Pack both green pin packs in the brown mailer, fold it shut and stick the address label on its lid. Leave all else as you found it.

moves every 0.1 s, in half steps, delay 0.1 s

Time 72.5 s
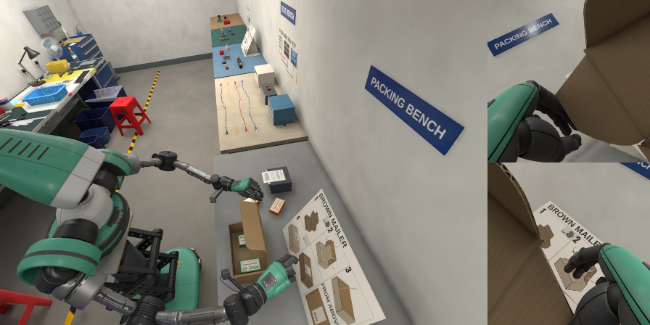C544 R512697317549580536564440547071t514503625i524589625m506589625r490540566l478539560e398704288 L492707397577557471447582520003t515462625i523445625m506444625r490460566l479461560e373697464

R455486533497510508500 L451502453502486499500
R456484546497508508500t505503500 L454500445503486501500i501499500
R465482553496502506500 L467492444501496502500e511500489
R471484550496496501500t504503500 L477482447500506500500e516492491
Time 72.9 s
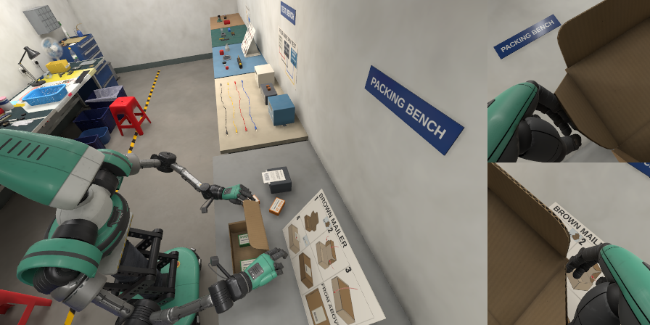C544 R503695323547583531570444545070t514504624i524589625m506589625r490540566l478539560e392709287 L483707389579557478445582516003t515462625i524445625m506444625r490460566l479461560e371699464

R470490538500490494500 L482480455500512500500
R462496524502490484500 L480488467502512499500
R452502510505494474500t504502501e445544503 L475498480502508499500
R447508502506498465500 L470510488500504500500
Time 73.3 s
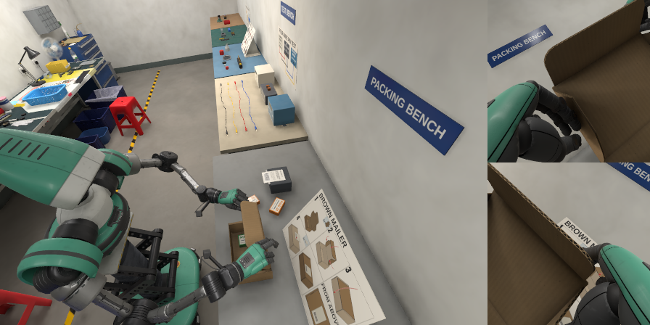C544 R497693330551579533563439549070t513504624i524589625m506589625r490540566l478539560e389712288 L480704381577557472446582520002t515462625i524446625m506444625r490460566l479461560e373697464

R449516497507498463500t505502501 L470520495i501497501
R455518496506498461500 L475522497
R461524494506500461500t505500500 L480524497
R464526495507500463500t505500500 L482524498
